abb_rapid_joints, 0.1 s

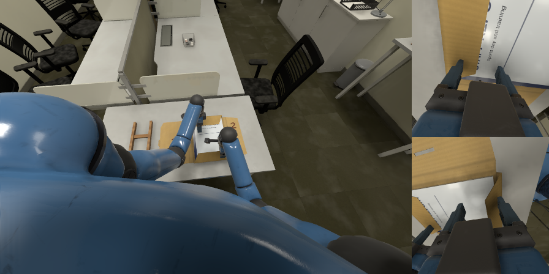R joints -38 8 103 -1 -104 101, 414 41 67, 11 6 -99, -89 -44 -12, 76. L joints 3 19 81 1 -102 -66, 543 234 31, -3 -2 -100, -89 -45 3, 76. Torso joints 652. Base. Camera 89 22 808, 44 16 -88, 34 -94 0
T_ROB_R: MoveAbsJ [-38.1,7.5,103.0,-1.1,-103.6,101.4], vmax, fine, tool0;
T_ROB_R: g_MoveTo 76.0;
T_ROB_L: MoveAbsJ [2.7,18.8,81.3,0.9,-101.9,-66.1], vmax, fine, tool0;
T_ROB_L: g_MoveTo 75.6;
Set_torso [651.7];
Set_base [0.0,0.0,0.0];

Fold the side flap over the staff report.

T_ROB_R: MoveAbsJ [-33.2,5.7,106.0,-0.6,-104.9,96.1], vmax, fine, tool0;
T_ROB_R: g_MoveTo 94.0;
T_ROB_L: MoveAbsJ [2.9,19.5,79.3,1.2,-101.7,-66.3], vmax, fine, tool0;
T_ROB_L: g_MoveTo 76.0;
